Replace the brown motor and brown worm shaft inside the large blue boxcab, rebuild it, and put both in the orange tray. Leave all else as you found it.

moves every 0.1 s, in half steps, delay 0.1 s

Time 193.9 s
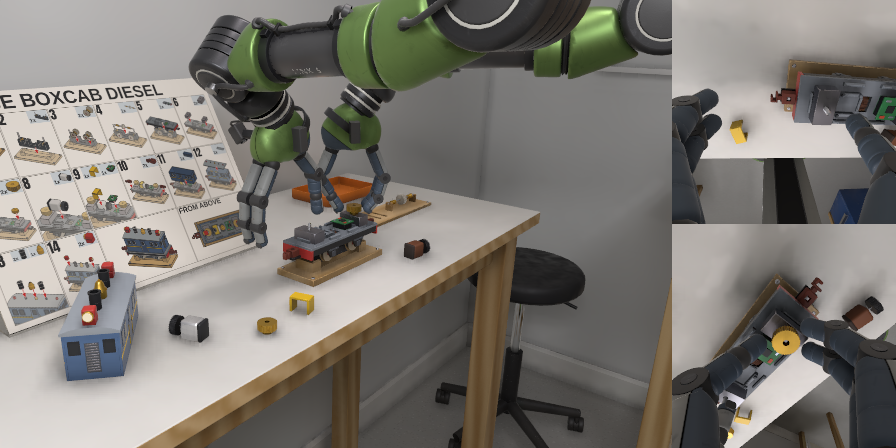C519 R504568472505600500599495512028t500477645i512522647m488522647e599496444 L481566443506599508562490578115t500567646i512434647m488434647e531494369

L502548498i500496500m500496500
L502538498
L502524498t500501500
L502516498
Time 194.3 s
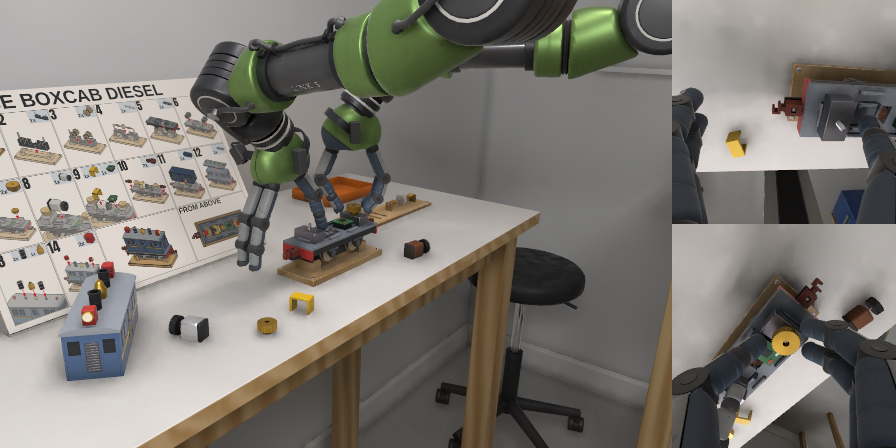C519 R504568472505600500599495512028t500477645i512522647m488522647e599496444 L481573443507599508563490577126t500574645i512426646m488426647e529492371

L502510496
L502510496
L502512496
L502514496
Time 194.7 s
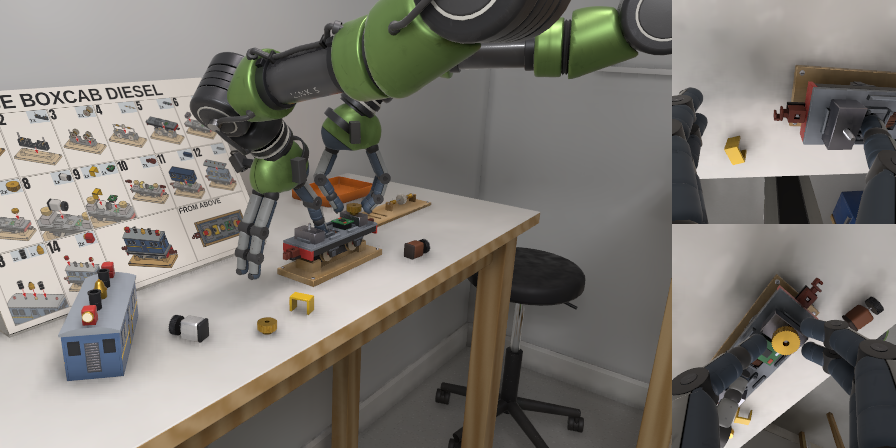C519 R504568472505600500599496512028t500477645i512522647m488522647e599496444 L481576442507599508563489577126t500576645i512426647m488426647e528492372

Lt500497501
Lt500496502
L504510498
Lt500494503
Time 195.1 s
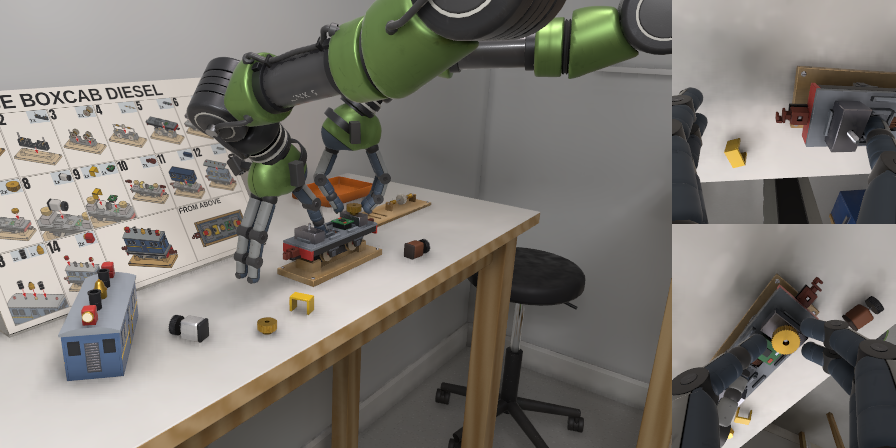C519 R504568472505600500599496512028t500477645i512522647m488522647e599496444 L481576442508599510563487577126t500578644i512426647m488426647e528492372

L504508498
Rt500504500i500496500m500496500 Lt500493504
Ri500495500m500495500 Lt500492504
Rt500505500i500495500m500495500 Lt500491504
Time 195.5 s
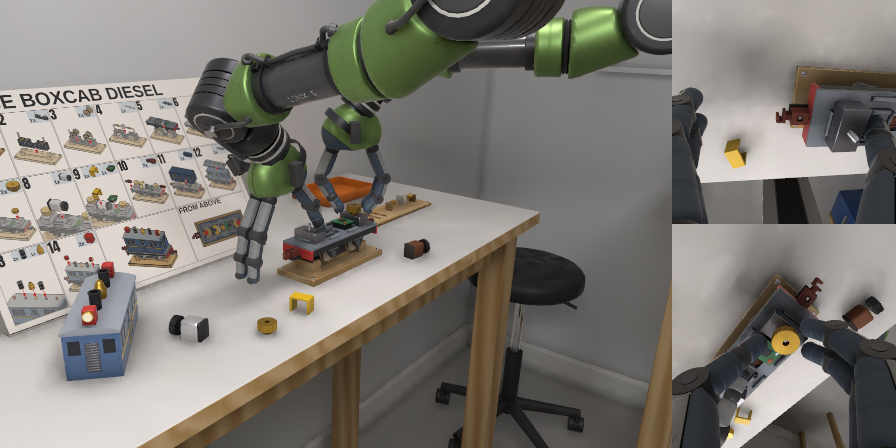C519 R504568472505600500599496512026t500478645i512521647m488521647e599496444 L481576442508599511563487577126t500578644i512426647m488426647e527492372

Rt500501500i500499500m500499500
Rt500509497i500493498m500493498 Lt500491503
Rt500518493i500486495m500486495 Lt500490503
Rt500524488i500481492m500481492
Rt500518491i500486494m500486494 Lt500490504
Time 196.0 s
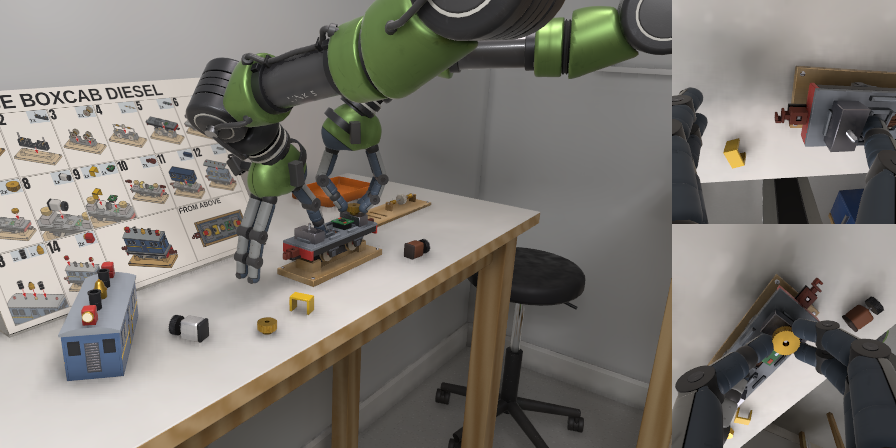C519 R504568472504600500599496512014t500484644i512515646m488515646e599496444 L481576442508599511563486577126t500577644i512426647m488426647e527492372

R502498500500496500500t500517493i500487495m500487495 Lt500490504
R502496500500470500500t500515494i500488496 Lt500489504
R500496498502438500500
R502496498502400500500i500489496m500488496
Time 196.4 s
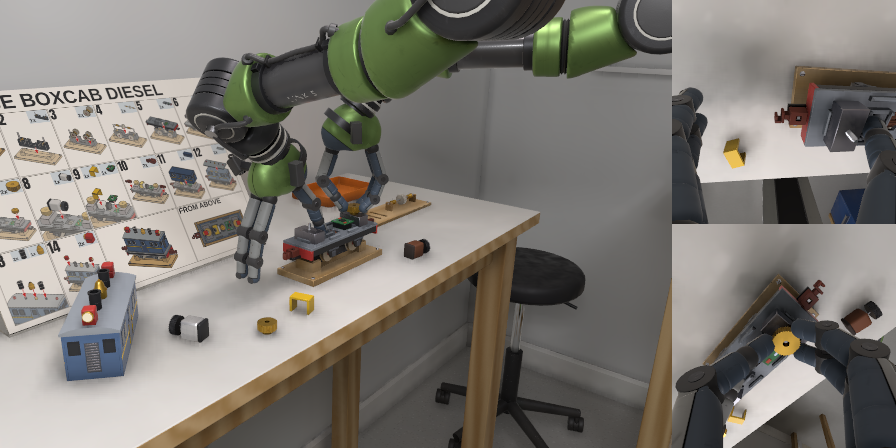C519 R504568472505600500598495517013t500484644i512515646m488515646e599496445 L481576442508599511563486577126t500577644i512426647m488426647e527492372

R502498498500376500500t500514494m500489496 Lt500489505
R504498498498360500500i500490496m500490496 Lt500488505
R506498498498356500500t500513495
R506496498498356500500i500491497m500491497
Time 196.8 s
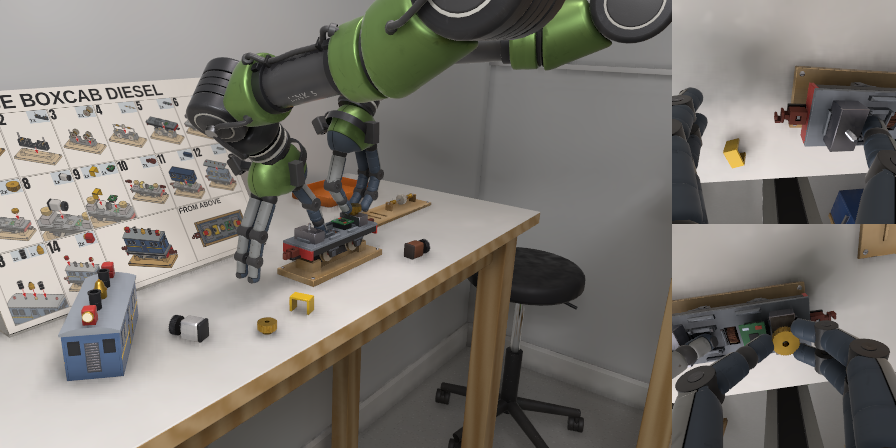C519 R505568472503600505557494582014t500484644i512515646m488515646e592493449 L481576442508599511563486577126t500577645i512426647m488426647e527492372

R506496500498356498500t500512496 Lt500487505
R506496500498356498500
R506498500498356498500i500491497
R506498502500356498500t500512496i500492497m500492497 Lt500487505
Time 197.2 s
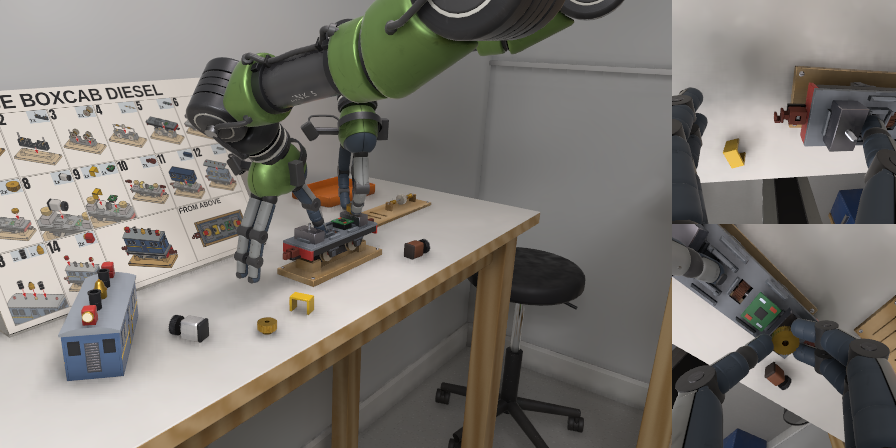C519 R505568472498600505472494596014t500483645i512515646m488514646e579486454 L481576442508599511563486577126t500576645i512426647m488426647e527492372

R506498502500356498500t500511496m500493497
R506498504502356498500t500510496i500493497 Lt500487505
R506498504502358496500 Lt500486505
R504498504502358496500m500493498
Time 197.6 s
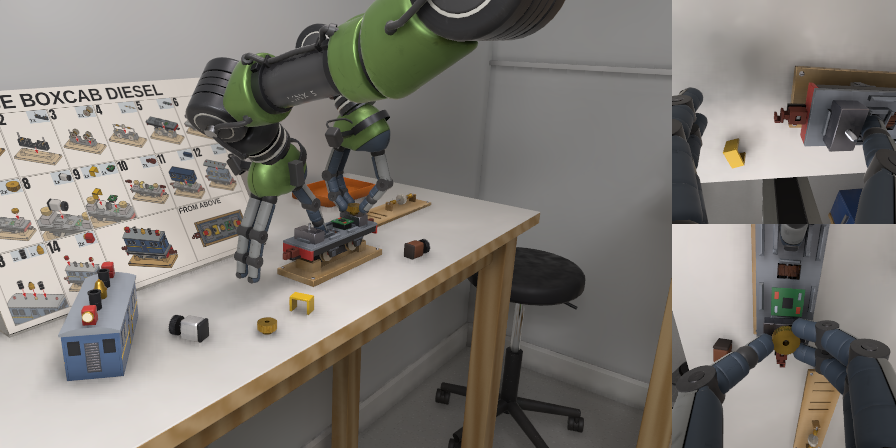C519 R505568472494600502408494539014t500484644i512515646m488515646e569480453 L481576442508599511563486577126t500576645i512426647m488426647e527492372

R504498506502358498500t500510496i500490496m500492497
R502496506500356498500t500512495i500489496m500490496
R502496506502356500500t500513495i500488496m500489496
R500498504502356500500 Lt500485505
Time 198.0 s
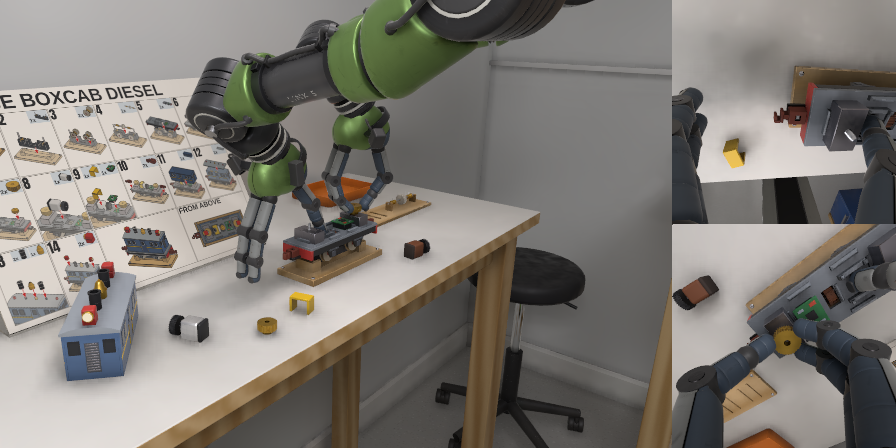C519 R506568473496600497412495454014t500485644i512516646m488516646e571482448 L481576442508599511563486577126t500576645i512426647m488426647e527492372

R500498504502358500500m500488495
R498498504502358500500
R498498504502358500500t500511496m500488496
R496498502502356502500 Lt500486504
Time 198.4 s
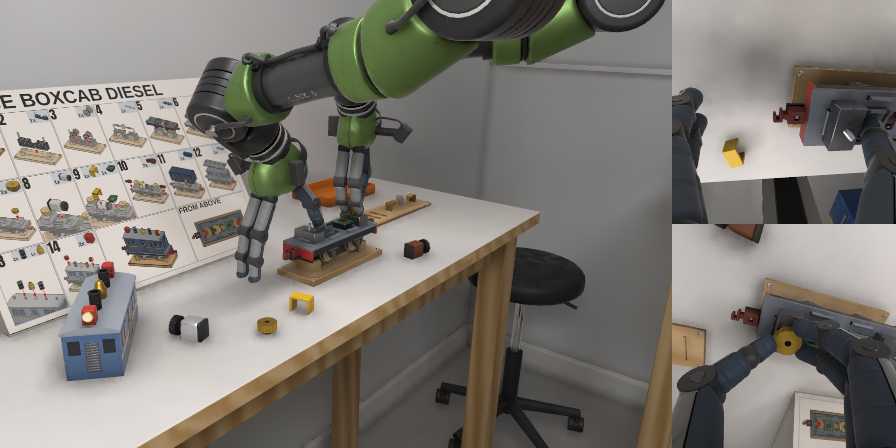C519 R505568473500600495479495402014t500485644i512516646m488516646e583490443 L481576442509599511563486577126t500575646i512426647m488426647e527492372

R498498500502358502500
R500498500502374502500t500510496i500490496m500489496
R500498498500396504500t500509497
R502498498500436504500t500508497i500492497m500491497 Lt500486505
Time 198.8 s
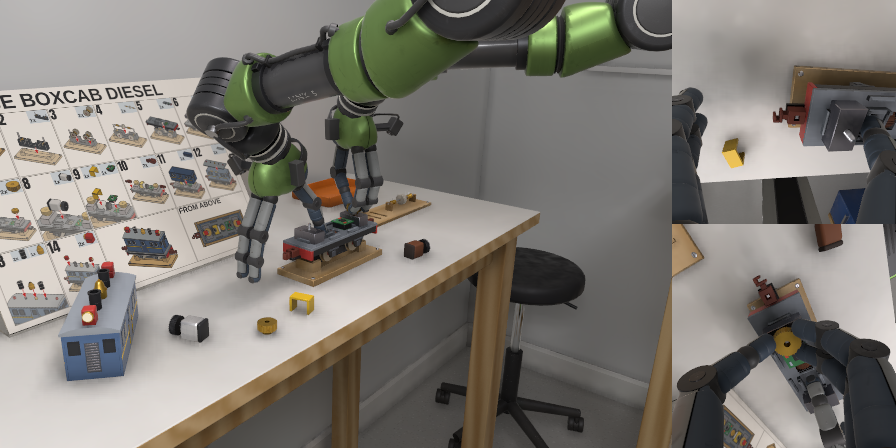C519 R505568473504600496551495414014t500485644i512515646m488516646e595495441 L481576442508599511563486577126t500575645i512426647m488426647e527492372

hold
R502500500500492502500i500493498
Rt500508497i500494498m500492497
hold
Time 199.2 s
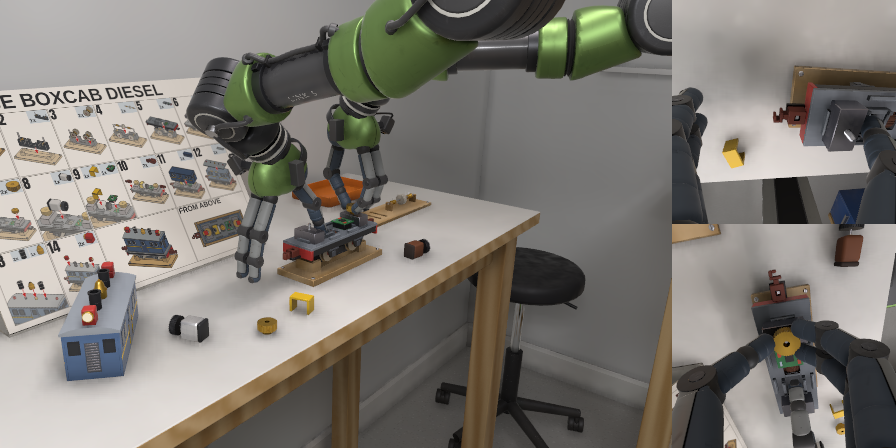C519 R505568473503600498574496432014t500484645i512515646m488516646e598496441 L481576442508599511563486577126t500575645i512426647m488426647e527492372

Rt500506498i500495498m500494498
R502498500498502500500t500502499i500498499m500498499
R502498500498510500500t500499500i500501500m500501500 Lt500485506
R500500502498534500500t500498500i500502500m500502500
R500500504498562502500t500497500i500503500m500503500
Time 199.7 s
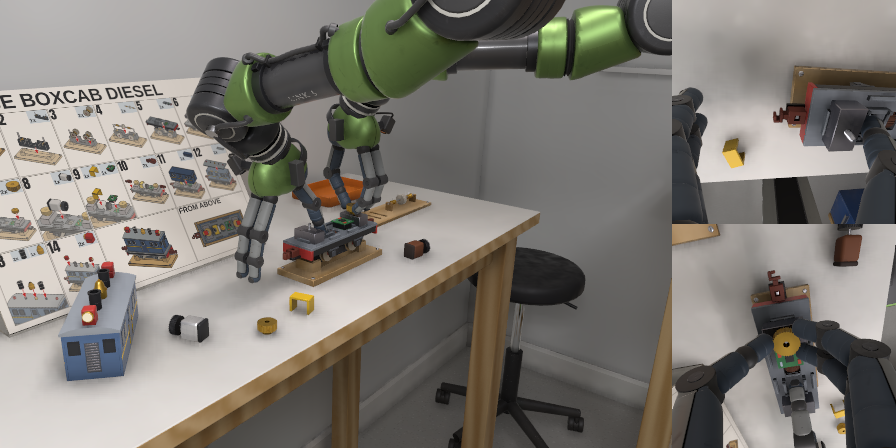C519 R505568473503600498571496430017t500483645i512516646m488517646e598496441 L481576442508599511563486577126t500575645i512426647m488426647e527492372

R500500502498598502500t500496500i500504500m500504500
R502498502498622502500t500497500i500504500
R502498500500638500500
R504498498500642500500
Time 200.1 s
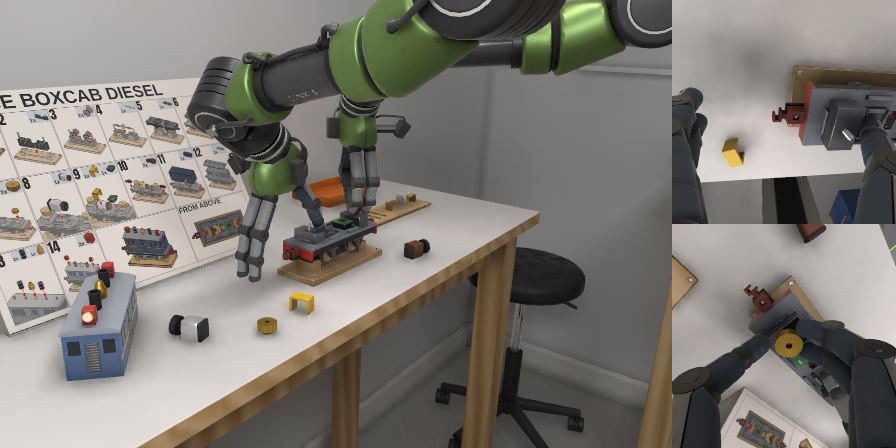C519 R505568473500600495519495402024t500479645i512519646m488521647e592494441 L481576442508599511563486577126t500575646i512426647m488426647e527492372

R504498498500644498500i500501500
R504498498500644498500t500499500i500501500 Lt500486504
R504498498500644498500i500502500
R504498496500642498500t500498500m500501500
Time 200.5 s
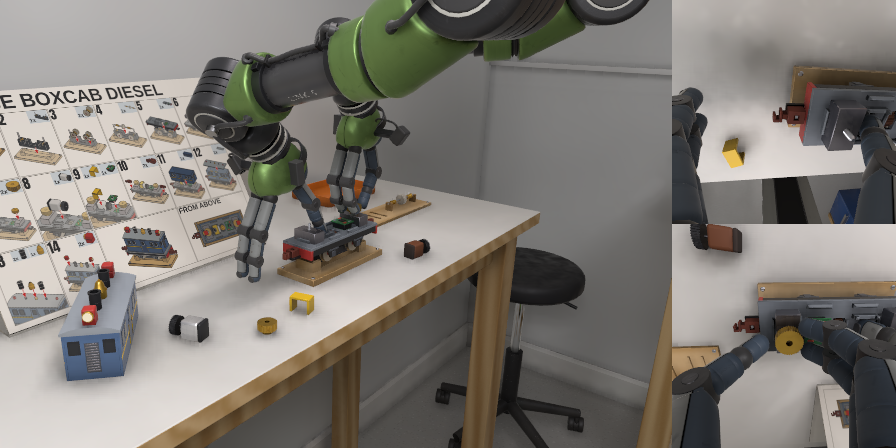C519 R506568473496600497436495423026t500478645i512521646m488522647e579488444 L481576442509599511563486577126t500575646i512426647m488426647e527492372

R504498496500642500500
R502498496500642500500
R502498496498642500500 Lt500487505
R500498496498642500500t500500501
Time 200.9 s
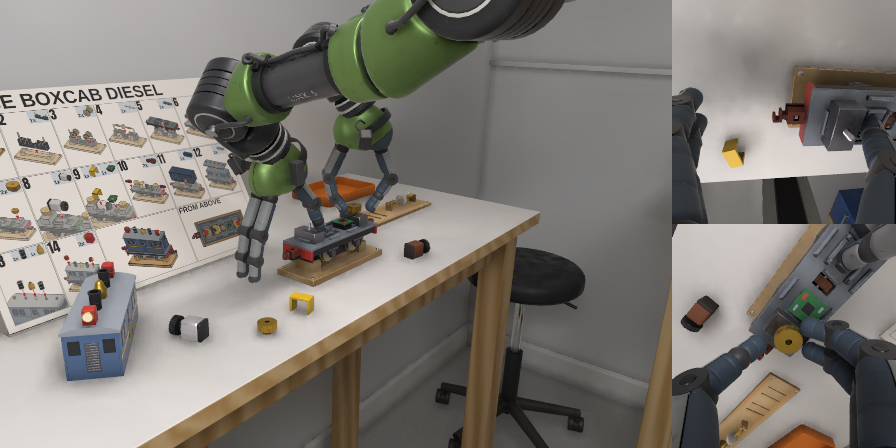C519 R506568472495600500401495490028t500477645i512522646m488522647e570481449 L481576442509599511563486577126t500575645i512426647m488426647e527492372

R502498496498642500500
R500498498498644500500
R500500496498644500500
R500500496498644500500
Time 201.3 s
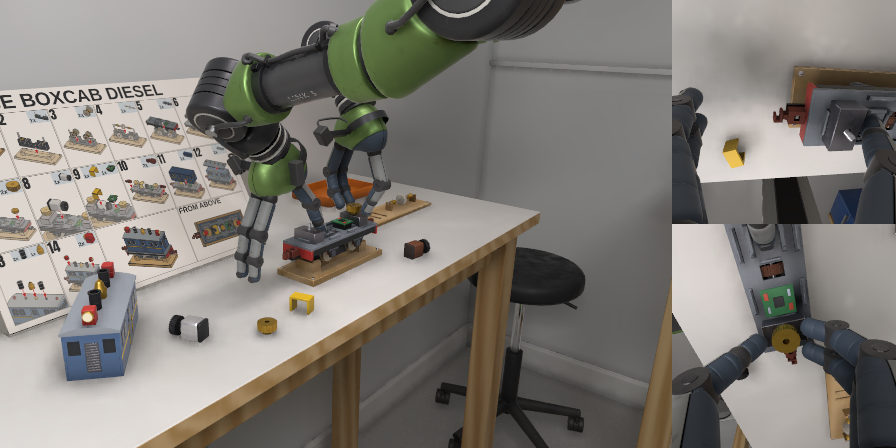C519 R505568472497600505437494578029t500477646i512522646m488523647e571481454 L481576442509599511563486577126t500575646i512426647m488426647e527492372

R500498498498642500500
R498498498498642502500
R496498500498642502500
R496500498500644502500 Lt500486504
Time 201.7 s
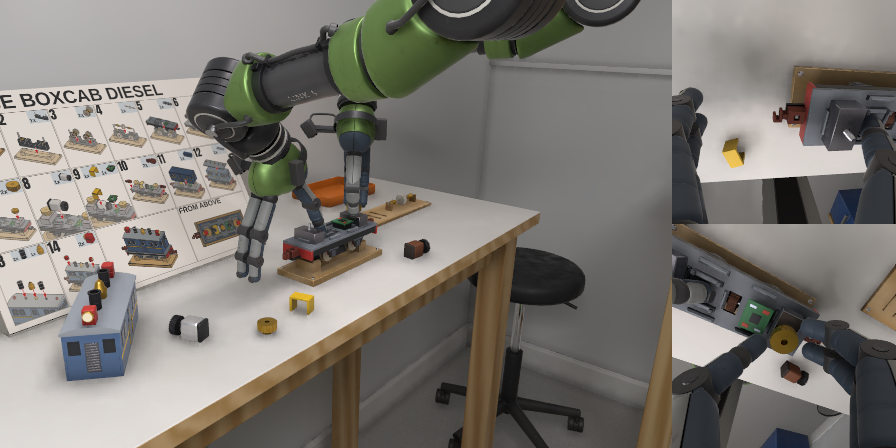C519 R505568472501600505520495598029t500477646i512522646m488523647e583488453 L481576442508599511563486577126t500575646i512426647m488426647e527492372

R498500500500644502500
R498500500500640502500
R500500502500624502500
R502500502500602502500
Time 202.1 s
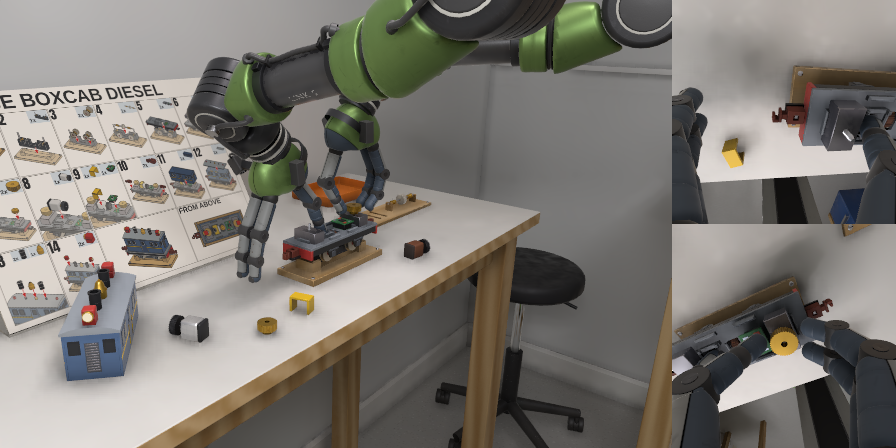C519 R505568472505600502588495547029t500477646i512522646m488523647e595494447 L481576442508599511563486577126t500574645i512426647m488426647e527492372

R502500500500564502500 Lt500487505
R500500498500530502500
hold
Lt500487505
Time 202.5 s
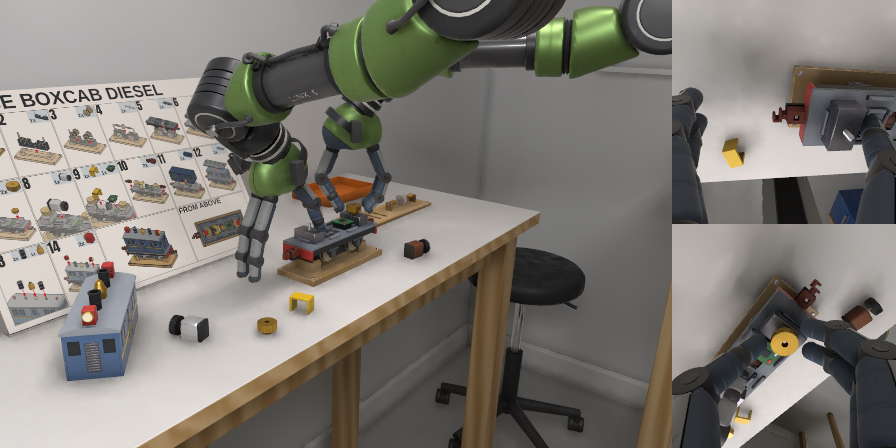C519 R505568472504600500599496512029t500477646i512522646m488523647e599496444 L481576442508599511563486577126t500575645i512426647m488426647e527492372

hold
Rt500505500i500497501m500496500
Rt500506500i500496501m500495500
R502500500i500496500m500495500
Rt500502500i500499500m500499500
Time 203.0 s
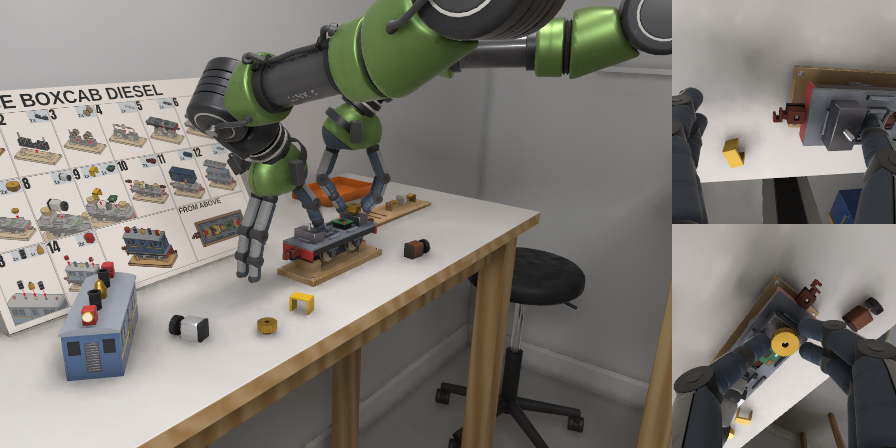C519 R505568472504600500599496512022t500481646i512520647m488519647e599496444 L481576442508599511563486577126t500575646i512426647m488426647e527492372

Rt500507497i500495498m500496498
Rt500513494i500491497m500491497
R502500498500496500500t500517492i500487495m500488495
R500498498502470500500t500518492i500488496m500487496
R500498498502436500500t500518492m500487495
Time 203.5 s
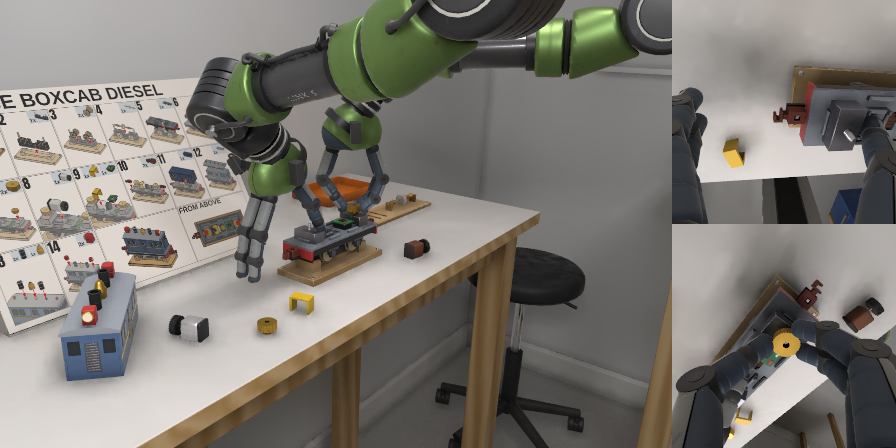C519 R504568472504600500599496512015t500484644i512514645m488517646e599496444 L481576442509599511563486577126t500575646i512426647m488426647e527492372

R500496496500400498500t500519491i500488495m500486494
R502496496500374498500m500486495
R504496496498360500500t500519492i500489496 Lt500486504
R506496498498356500500t500518492m500487495
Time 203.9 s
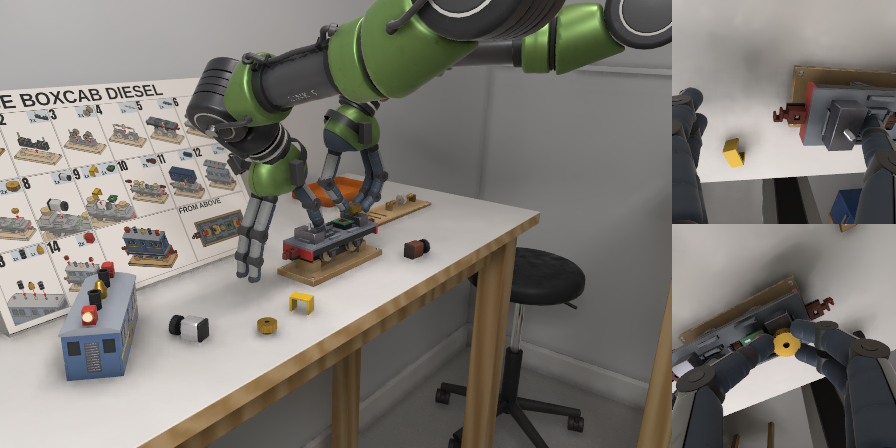C519 R504568472504600504580494560013t500484644i512514645m488516645e594494447 L481576442508599511563486577126t500575646i512426647m488426647e527492372

R506496498498356500500
R508496499498356498500
R508496501498356498500
R506496502500356498500
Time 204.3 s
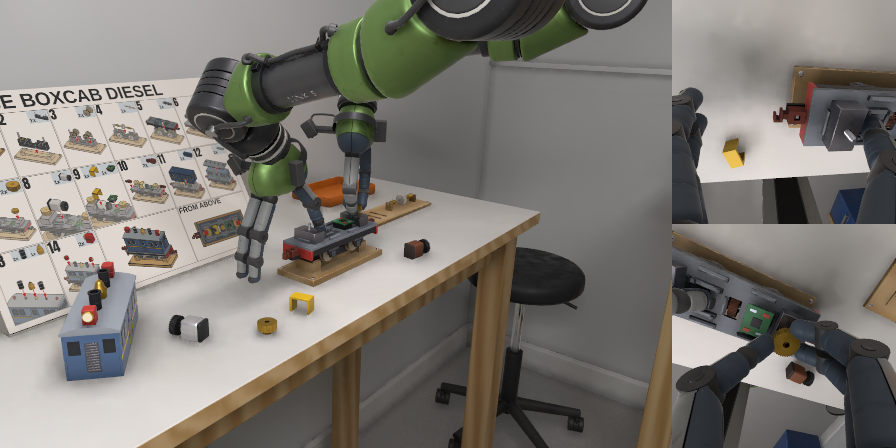C519 R505568472500600506505494600013t500484644i512514645m488515645e583488453 L481576442509599511563486577126t500575645i512426647m488426647e527492372

R506498504500356498500t500517493m500488496 Lt500486505
R506496506500356496500
R506496506500356496500
R504496506502356496500
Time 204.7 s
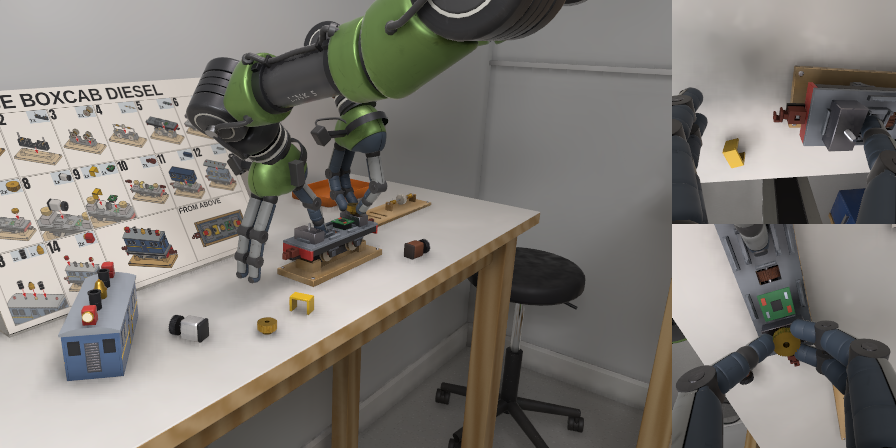C519 R505568472496600504434494575013t500484644i512514645m488515645e571481454 L481576442508599511563486577126t500575645i512426647m488426647e527492372

R505498508502356498500
R505496508502354498500t500515494i500490495m500488495 Lt500486506
R503496508502354498500i500490496
R502496506502356498500t500513495m500489496 Lt500485506
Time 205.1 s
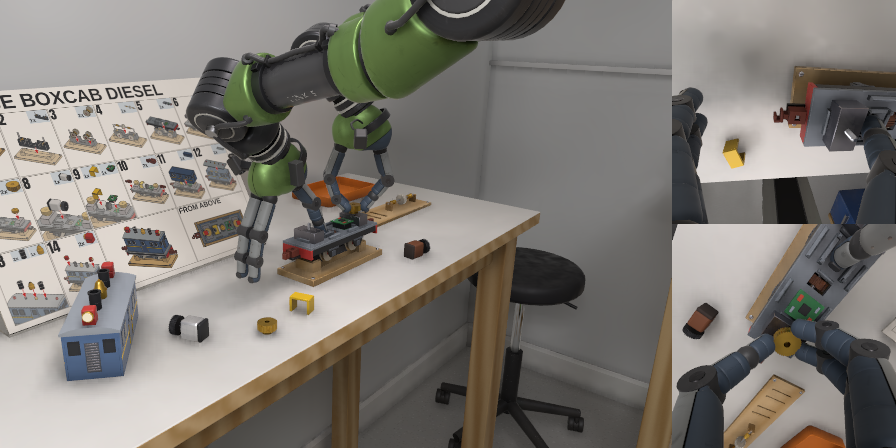C519 R505568472495600499401494486013t500485644i512515646m488516646e569481449 L481576442508599511563486577126t500576645i512426647m488426647e527492372

R500498506502356500500
R498498504502356500500
R498498504504356500500
R496496504502358500500
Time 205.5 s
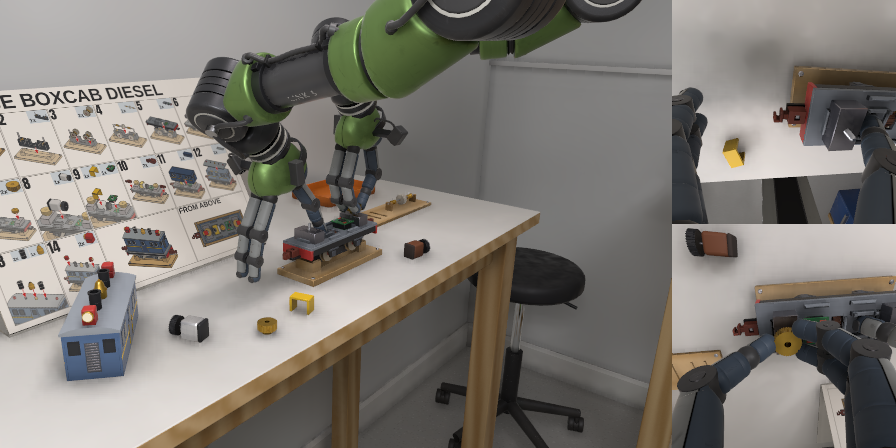C519 R505568473498600495449494414013t500485644i512515645m488516646e579488444 L481576442508599511563486577126t500575646i512426647m488426647e527492372

R496498502502358502500
R496498500502360502500 Lt500486504
R498498498502374502500t500512496m500488495
R500498498502396502500 Lt500486504
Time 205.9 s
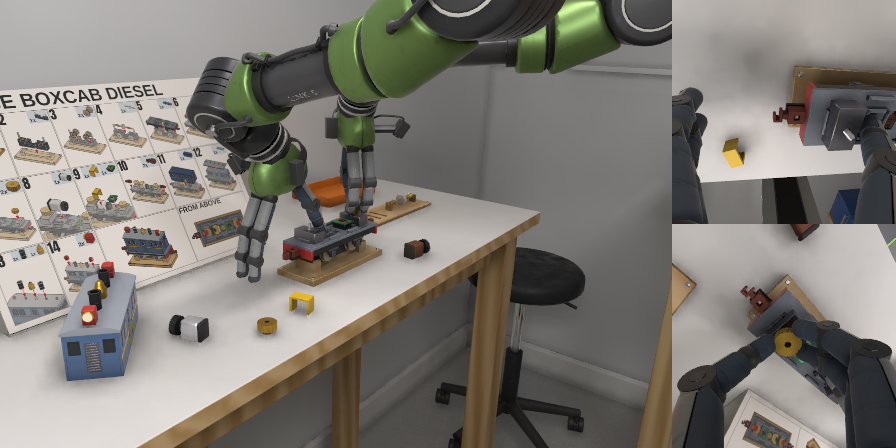C519 R505568473502600495534495406014t500485644i512515645m488517646e592494441 L481576442509599511563486577126t500575646i512426647m488426647e527492372

R500498498500436502500i500490496
R502500498500470502500t500512496m500489496
Rt500511496i500492497m500490496
Rt500509496i500493497
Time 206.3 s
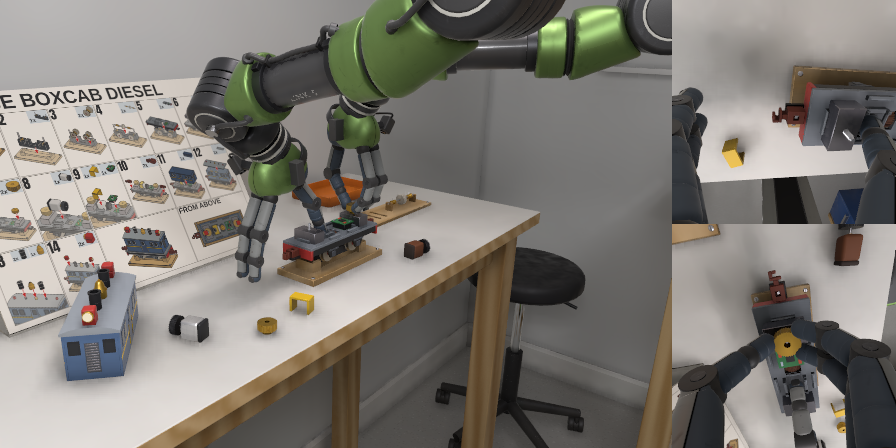C519 R505568473503600498573496431014t500485645i512514645m488516646e598496441 L481576442508599511563486577126t500575646i512426647m488426647e527492372

Rt500509497m500491497
Rt500508497i500494498m500492497
hold
Lt500487505
R500500498
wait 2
R502500498500502500500t500507498i500495498m500494498
R500500498500508500500t500502499i500498499m500498499 Lt500487504
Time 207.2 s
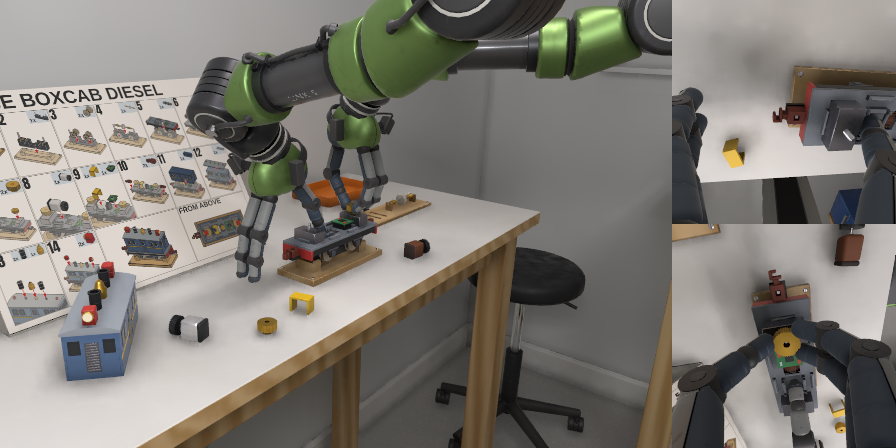C519 R505568473503600498574496432014t500484645i512515645m488516646e598496441 L481576442508599511563486577126t500575646i512426647m488426647e527492372

R500500500500532500500t500499500i500501500m500501500
R500500502500562500500t500498500i500502500m500502500
R500498502498598500500t500497500i500504500m500503500
R502498502500622500500t500496500i500504500m500504500
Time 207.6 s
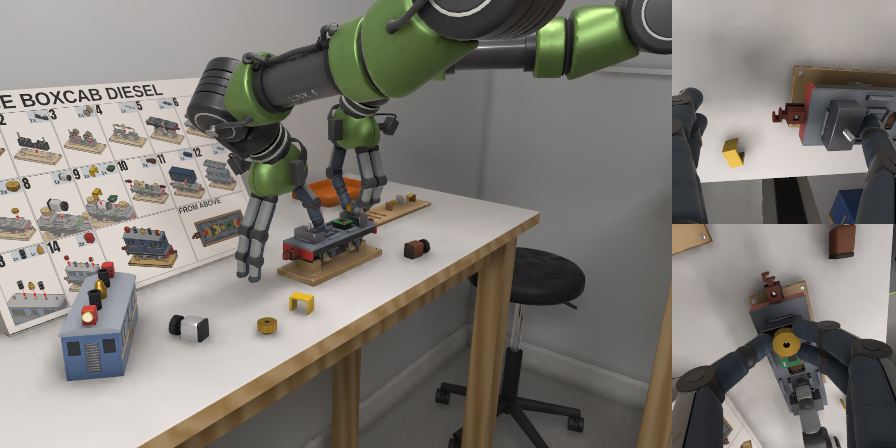C519 R505568473502600497561496421018t500482645i512516645m488518646e597496441 L481576442508599511563486577126t500575646i512426647m488426647e527492372

R502498502500636500500
R504498500502642500500t500497500i500502500m500502500
R504498500502644500500t500498500i500502501
R504498498500644498500i500502501
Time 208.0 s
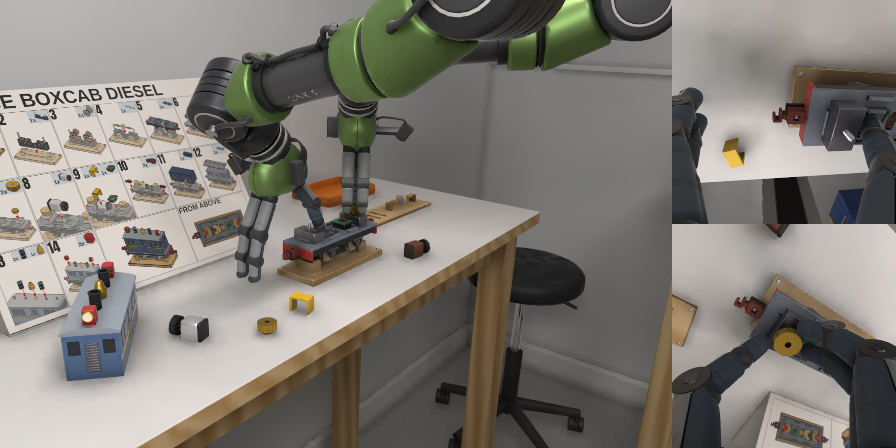C519 R505568473499600495486495401025t500478645i512519645m488521646e586492442 L481576442508599511563486577126t500575645i512426647m488426647e527492372

R504498498500644498500t500499500i500502501m500501501 Lt500488505
R504498498500642498500
R504498498500642500500i500501500
R502498496498642500500i500501500
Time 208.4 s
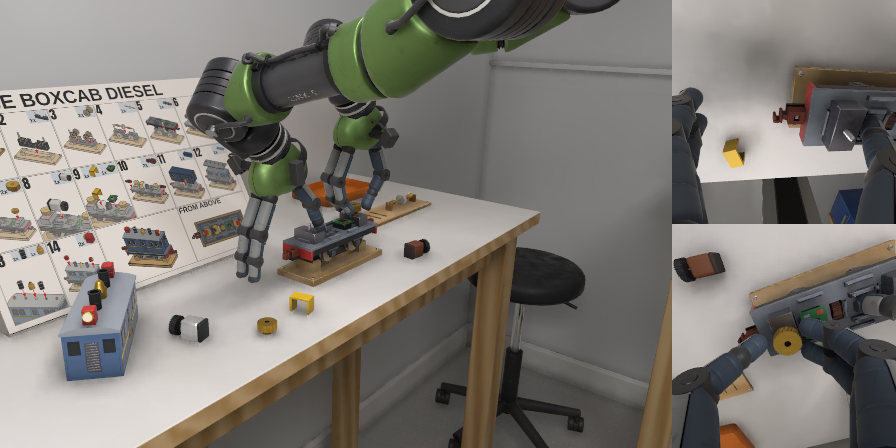C519 R506568473496600498415495448028t500477645i512521646m488522647e573484446 L481576442508599511563486577126t500575645i512426647m488426647e527492372

R502498496498644500500
R502498496498644500500
R502498498498642500500 Lt500487504
R500498498498642500500
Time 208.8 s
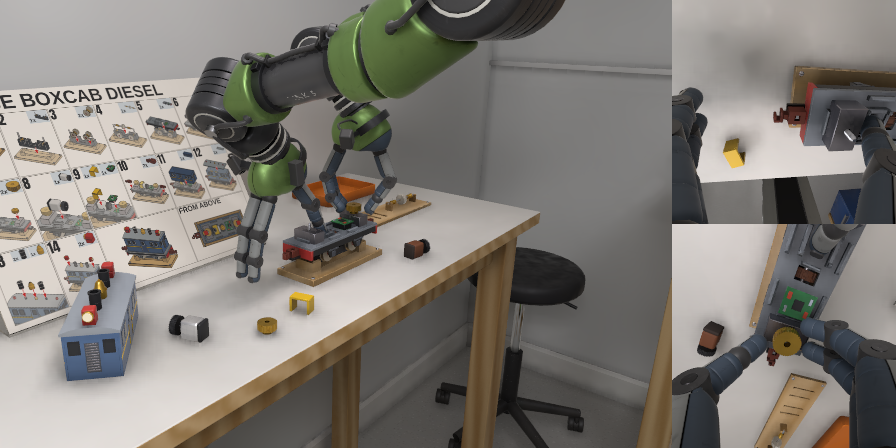C519 R505568472495600502406495533028t500477645i512522646m488523647e568479452 L481576442508599511563486577126t500576646i512426647m488426647e527492372

R500498498498642500500 Lt500487504
R500500496498644500500
R500498498498644500500
R498498498498644502500
